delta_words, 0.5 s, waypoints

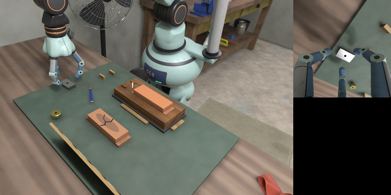R -252 419 638, 0 100 0, 79 0 -62, 66, tips 0 -41 147, 35 21 146, -36 20 146. Base. Camera 468, 5 61 79, 100 -7 0

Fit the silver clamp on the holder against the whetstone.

R right 3 down 20 away 1 close 35t500517500i485491500m515491500
